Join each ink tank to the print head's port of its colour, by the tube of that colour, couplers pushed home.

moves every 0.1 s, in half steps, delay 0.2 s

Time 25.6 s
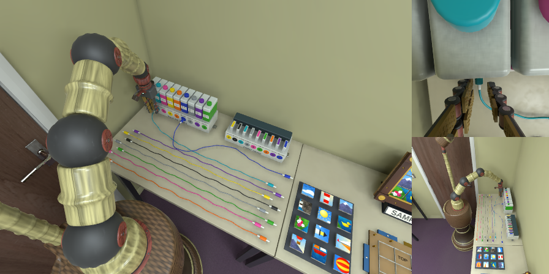C553 R431701445504600508589500454024e434567358

R571472436498524501500
R581486440498524501500
R586496440498526501500
R586498440499526498500
R585498438499526498500
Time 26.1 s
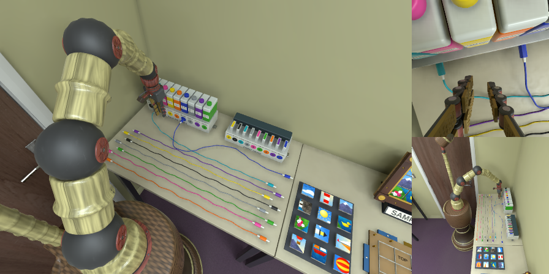C553 R448696431505600507578501437024e443556348

R585496438499526498500
R586496440500526500500
R585498438499526498500
R586498440499524498500
R586496440499524498500
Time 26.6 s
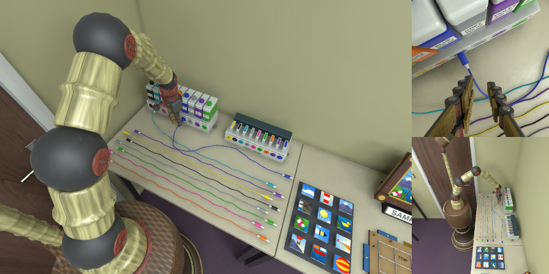C553 R473697414507600506559500419024e454551340

R586498440499526498500
R586498440499526498500
R586498440499526498500
R587498437499526498500
R586496440500526500500
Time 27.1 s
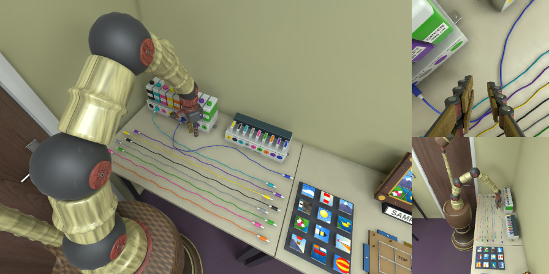C553 R496697398508600504538500408024e465548333

R586496440500526500500
R586498440499524498500
R585498438499524498500
R586498440499526498500
R586498440499526498500
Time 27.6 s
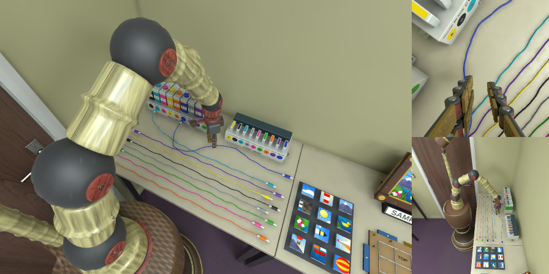C553 R517697384508600502518501402024e476547325

R586498440499526498500
R586496440499526498500
R586496440499526498500
R586498440499524498500
R584498441499524498500
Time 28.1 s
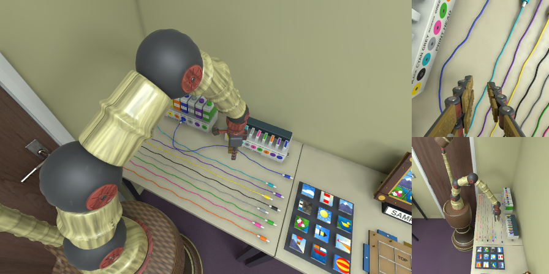C553 R543697367508600500491500400024e488548318

R584498441499526498500
R584502441499526498500
R582508442499526498500
R578516446499524498500
R570520452499522498500
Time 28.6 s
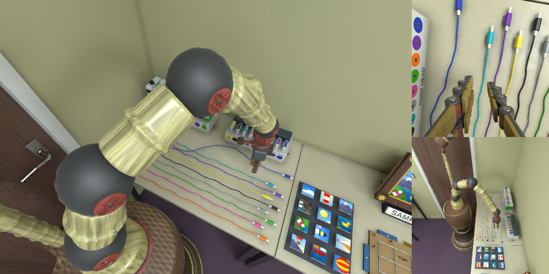C553 R564699353508600498470500405024e501552312

R552520462498518496500
R535516473498512496500
R516508487499506498500
hold
R497496499
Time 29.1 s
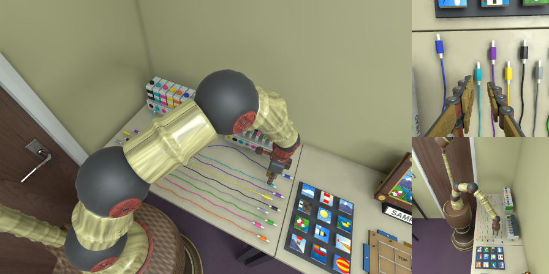C553 R577704344508600496457500410024e509559309

hold
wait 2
R497496499
R496496500
hold
hold
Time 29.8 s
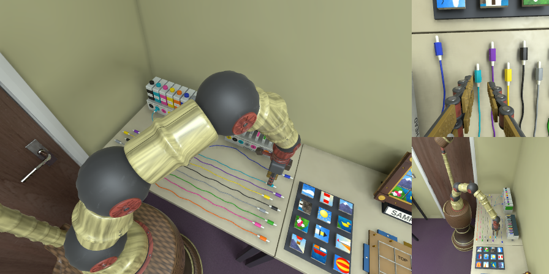C553 R577704344508600496457500410024e509558309

hold
R499516503
R498534505502502499500
R498542505
R499536503
